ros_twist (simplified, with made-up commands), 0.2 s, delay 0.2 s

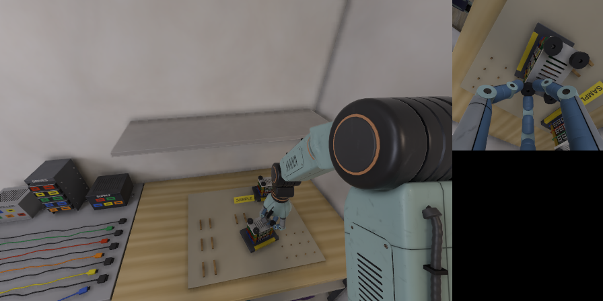R 429 -51 118, 2 0 -100, 99 17 1, 19, tips 0 -16 147, 14 9 147, -16 10 147. Base. Camera 57 195 734, 81 -14 -57, -17 -99 0

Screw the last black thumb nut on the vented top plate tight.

twist: {linear: {x: -0.004, y: 0.000, z: 0.004}, angular: {x: -0.01, y: 0.00, z: -2.25}}
gripper: {position: 0.004}
thumb: {thumb_x: 0.000, thumb_y: 0.000, thumb_z: 0.000}
index: {index_x: 0.000, index_y: 0.000, index_z: 0.000}
middle: {middle_x: 0.000, middle_y: 0.000, middle_z: 0.000}
cmd_vel: {linear: {x: 0.000, y: 0.000}, angular: {z: 0.00}}
